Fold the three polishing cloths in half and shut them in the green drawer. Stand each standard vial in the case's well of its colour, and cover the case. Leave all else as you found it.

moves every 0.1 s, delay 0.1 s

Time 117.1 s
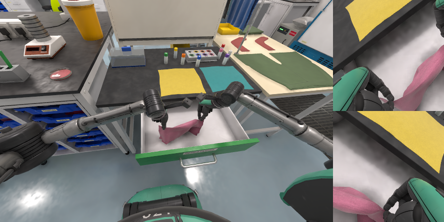C552 R545620331495596472481526595000t512543623i516556625m506545563r490543556l478542551e612570261 L498617315512595473507472404000t511458623i517447624m506455563r490457556l478458550e414572273 E492542

R499499508 L497501512
R499499508502500500500 L497502512502500500500e500496502
R499500508 L497503512e499496502
R499500508502500500500 L497503512502499500500
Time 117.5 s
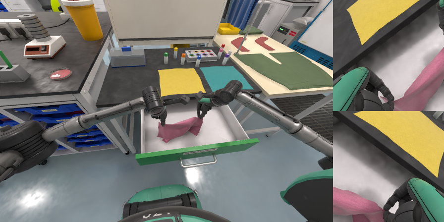C552 R544620335495597475482524595000t512543623i516556625m506545563r490543556l478542551e611571262 L497618321512596475508474404000t511458623i517447624m506455563r490457556l478458550e414571273 E492542

R499500508 L498503511
R500501507502500500500 L498503510502500500500
R500502506502500500500 L498504510
R499503506502500501500 L498506510502500500500
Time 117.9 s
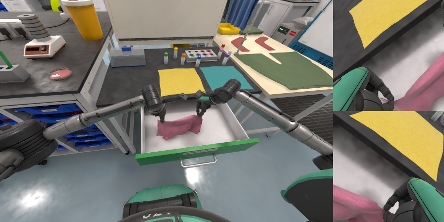C552 R544620338495597477482522596000t512543623i516556625m506545563r490543556l478542551e610572263 L496620325512596477508476403000t511458623i517447624m506455563r490457556l478458550e415571274 E492542

R499504506502500501500 L498507510502500501500
R500506506502500500500 L498507510502500501500
R500507505503500500500 L498507510502500500500
R500506504 L498506507502500500500
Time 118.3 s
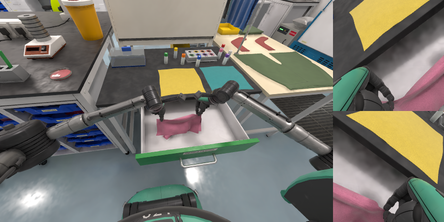C552 R544623341494598480481519596000t512543623i516556625m506545563r490543556l478542551e609574263 L495622329512597479508478403000t511458623i517447624m506455563r490457556l478458550e416571274 E492542

R500504502 L499505505
R500502501 L500502503501500500500
hold
R500500500
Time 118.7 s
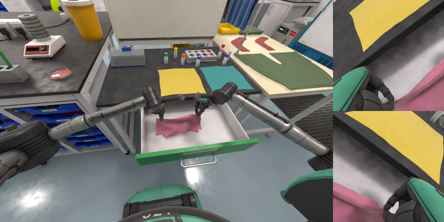C552 R544624341494598481481518597000t512543623i516556625m506545563r490543556l478542551e608574263 L495624330512597481508480402000t511458623i517447624m506455563r490457556l478458550e416572274 E492542

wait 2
R500500500501500500500 L499500500
R500501501502500500500 L499502501501500500500
R500503502502500500500 L500504501502500500500
R499503503502500500500 L500505501502500500500
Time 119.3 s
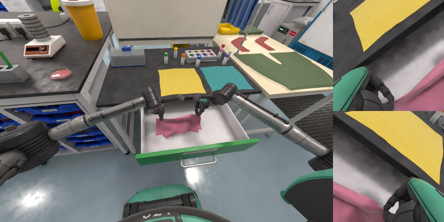C552 R544625342494598483481516597000t512543623i516556625m506545563r490543556l478542551e608575263 L495625331512598482508481402000t511459623i517447624m506455563r490457556l478458550e416572273 E492542

R499504503503500501500 L499505501503500501500
R499504502503500501500 L499506501503500501500
R500504501503500500500 L500506501
R500504501503500500500 L500505501502500500500
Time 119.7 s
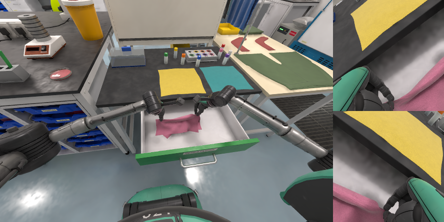C552 R543627343494599487481512598000t512543623i516556625m506545563r490543556l478542551e608575262 L495627332511598485508484402000t511459623i517447624m506455563r490457556l478458550e416573273 E492542

R499504502503500501500 L500505501503500500500
R499504502503501501500 L499505501503500501500
R500505502503501500500 L499505500503500501500
R499505501503500500500 L500505500503500500500
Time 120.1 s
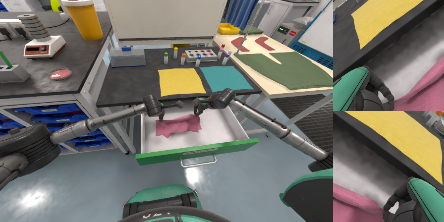C552 R543629344493599491482507598000t512543623i516556625m506545563r490543556l478542551e608576260 L494630332510599490508489401000t511459623i517447624m506455563r490457556l478458550e416574272 E492542

R500506501503500500500 L500506499503500500500
R499505501503500501500 L500506499503500500500
R500505501503500501500 L500506499503500501500
R500505500503500500500 L500505500503500501500
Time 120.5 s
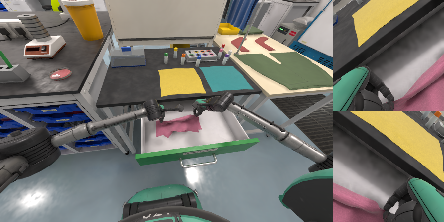C552 R543631345492600495482503598000t512543623i516556625m506545563r490543556l478542551e608577259 L494632332509599494508493401000t511459623i517447624m506455563r490457556l478458550e415575271 E492542

R500506500503500500500 L500505500503500500500e499499500
R499505500503500500500 L500504499502500500500
R500504500502500500500 L499503500502500500500
L500502500
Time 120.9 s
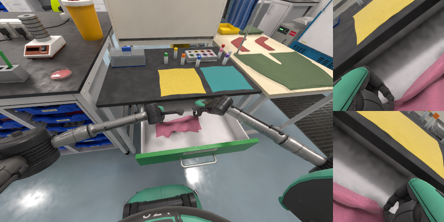C552 R543633345492600498482500598000t512543623i516556625m506545563r490543556l478542551e608578258 L494634332509599497508496400000t511459623i517447624m506455563r490457556l478458550e415575271 E492542

R500501500
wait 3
Lt505490497i502510496m500501501r500500501l500500501
Lt504499499i500501499m500500502r500502503
Lt504509501i499491501m500503507r500502506l501502505
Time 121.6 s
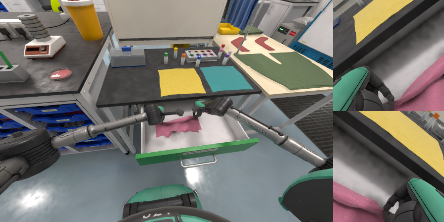C552 R543633345492600498482500598000t512543623i516556625m506545563r490543556l478542551e608578258 L494634332509600497508496400000t512460623i517446624m506455564r490459557l478458551e415576271 E492542

Lt503513502i498488501m500501510r500502509l501502508
Lt502513502i498488501
Lt500507501i499494501l500501504
Li500498500m500500502
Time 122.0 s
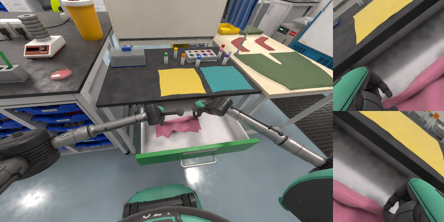C552 R543633345492600498482500598000t512543623i516556625m506545563r490543556l478542551e608578258 L494634332509600497508496400012t515472625i515435626m507456574r490460566l478461559e415576271 E492542

Lr500500501
Lt500499500
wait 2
L500494499
L500489499499500500500
L500484499
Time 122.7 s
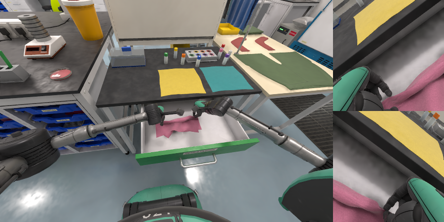C552 R543633345492600498482500598000t512543623i516556625m506545563r490543556l478542551e608578258 L494631332509599496508495400011t515471625i515435625m507456574r490460566l478461559e415575271 E492542

L500482498498500500500
L501486496497499501500
L503492494496499502500t500496500i500502500
L505495489495499502500t500494500i500504500
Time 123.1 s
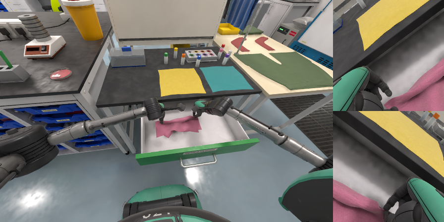C552 R543633345492600498482500598000t512543623i516556625m506545563r490543556l478542551e608578258 L495627330508599493509492401010t515471625i515435625m507456574r490460566l478461559e415573272 E492542

L506497485495499502500t500494500i500504500
L508498480495499502500t500495500i500505500
L509498478495499503500i500505500
L509498477495499503500t501495499i501504499r500500499e508500504
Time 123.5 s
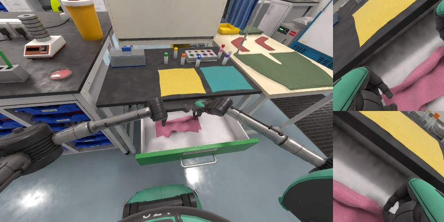C552 R543633345492600498482500598000t512543623i516556625m506545563r490543556l478542551e608578258 L498625321505599485511485402000t515464625i516442625m507456574r490460566l478461559e418574273 E492542

L509499478495499502500t500499500i500502500r500499500
L509501480496499502500
L507503483497499502500t500502500
L506508486t500501500
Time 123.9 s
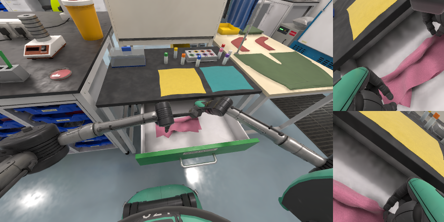C552 R543633345492600498482500598000t512543623i516556625m506545563r490543556l478542551e608578258 L501626314503598480513480403000t515463625i516443626m507456574r490459566l478461559e421575274 E492542

L505512488499500500500r500501500
L504513490
L503511493
hold
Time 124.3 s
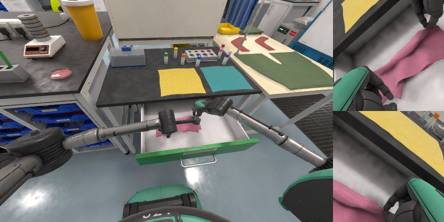C552 R543633345492600498482500598000t512543623i516556625m506545563r490543556l478542551e608578258 L503631310502598480513479403000t515464625i516443626m507456574r490460566l478461559e422578272 E492542

L501502499
hold
hold
L500503501
L501506503
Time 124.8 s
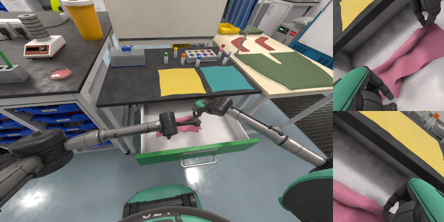C552 R543633345492600498482500598000t512543623i516556625m506545563r490543556l478542551e608578258 L503632310503598480513479403000t515464625i516443626m507456574r490460566l478461559e422578272 E492542

L502508504
L502507504
hold
hold
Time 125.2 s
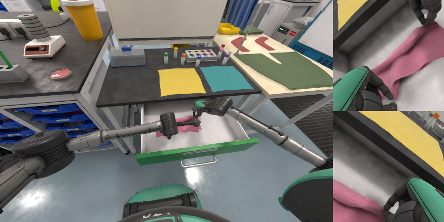C552 R543633345492600498482500598000t512543623i516556625m506545563r490543556l478542551e608578258 L504635311503598479513479403000t515464625i516443626m507456574r490460566l478461559e423579272 E492542

hold
L500500500
L500501500
hold
L500501499
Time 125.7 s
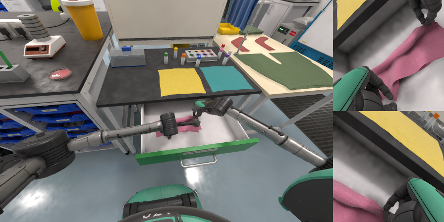C552 R543633345492600498482500598000t512543623i516556625m506545563r490543556l478542551e608578258 L504635311503598480513479403000t515464625i516443626m507456574r490460566l478461559e424579272 E492542

hold
L500501499
L500501500
L500502500
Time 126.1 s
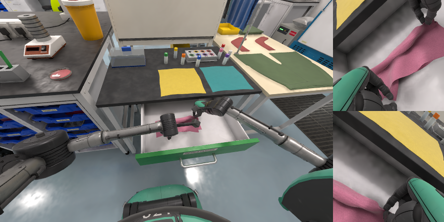C552 R543633345492600498482500598000t512543623i516556625m506545563r490543556l478542551e608578258 L504635311503598480513479403000t515464625i516443626m507456574r490460566l478461559e424579272 E492542

hold
L500501499
hold
hold
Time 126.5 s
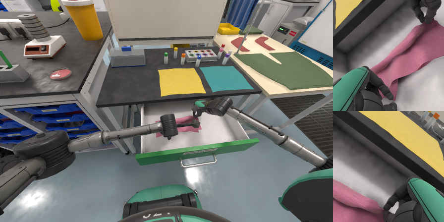C552 R543633345492600498482500598000t512543623i516556625m506545563r490543556l478542551e608578258 L504636311503598480513479403000t515464625i516443626m507456574r490460566l478461559e424579271 E492542

hold
L499500499
L497501498500500501500
L495501497500500502500
L494501496500500503500
L493501496499501503500
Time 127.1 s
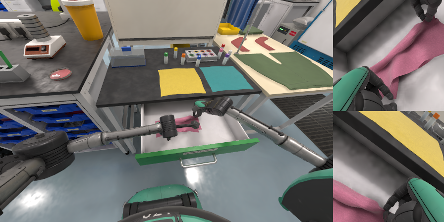C552 R543633345492600498482500598000t512543623i516556625m506545563r490543556l478542551e608578258 L502636310501598480513480403000t515464625i516443626m507456574r490460566l478461559e423580271 E492542

L492501496499501503500
L491501496500501503500
L492501497500500503500
L492501497499500503500
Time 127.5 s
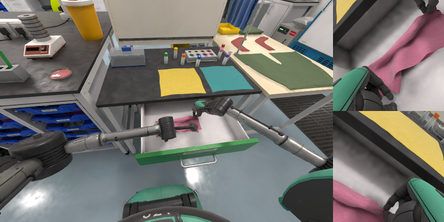C552 R543633345492600498482500598000t512543623i516556625m506545563r490543556l478542551e608578258 L498637308496598479513480403000t515464625i516443626m507456574r490460566l478461559e421579271 E492542

L493501497499501503500
L493501498500501503500
L493501498500501503500
L493501498499501503500
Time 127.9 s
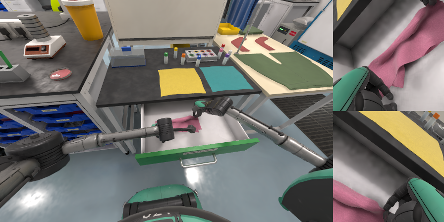C552 R543633345492600498482500598000t512543623i516556625m506545563r490543556l478542551e608578258 L495637307492597478513480403000t515464625i516443626m507456574r490460566l478461559e420579270 E492542

L493501498499500504500
L493501499500500504500
L494501499500501503500
L494501499499501503500
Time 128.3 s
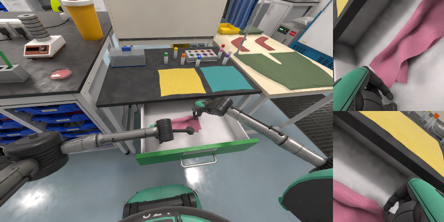C552 R543633345492600498482500598000t512543623i516556625m506545563r490543556l478542551e608578258 L492638307486597478513480403000t515464625i516443626m507456574r490460566l478461559e419579270 E492542

L494501499499501503500
L495501500500500503500
L496501500500500502500
L498500500
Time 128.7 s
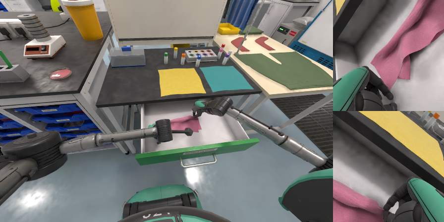C552 R543633345492600498482500598000t512543623i516556625m506545563r490543556l478542551e608578258 L490638306483596477513479403000t515464625i516443626m507456574r490460566l478461559e419578271 E492542

L498500500
hold
hold
hold
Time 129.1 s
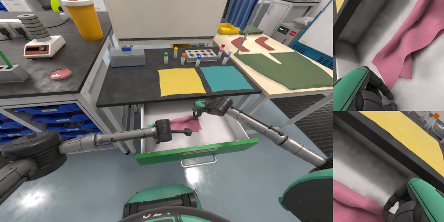C552 R543633345492600498482500598000t512543623i516556625m506545563r490543556l478542551e608578258 L490639307483596477513479403000t515464625i516443626m507456574r490460566l478461559e419578270 E492542

L503497499500500499500
L506494499500500497500
L509491500501499495500
L511490501501499494500
L513493502501499494500
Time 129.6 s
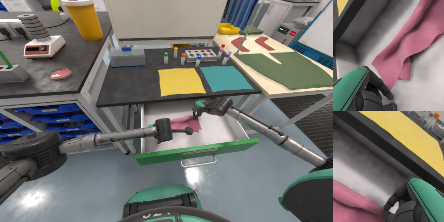C552 R543633345492600498482500598000t512543623i516556625m506545563r490543556l478542551e608578258 L493636307489597478513479403000t515464625i516443626m507456574r490460566l478461559e419578270 E492542

L516497504501499494500
L518499508501498494500
L520500510501499494500
L517501509501499494500
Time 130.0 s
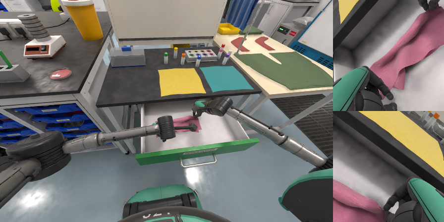C552 R543633345492600498482500598000t512543623i516556625m506545563r490543556l478542551e608578258 L501635310497598479513479403000t515464625i516443626m507456574r490460566l478461559e423580271 E492542

L512502506501499495500
L505505503500499497500
L501508501
L500506500
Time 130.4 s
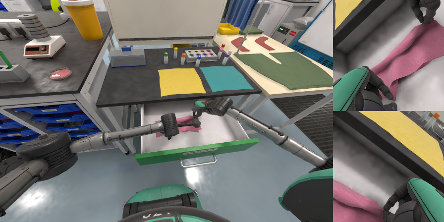C552 R543633345492600498482500598000t512543623i516556625m506545563r490543556l478542551e608578258 L504637311502598479513479403000t515464625i516443626m507456574r490460566l478461559e425581271 E492542

hold
L500500500
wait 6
L500500500
L500501500
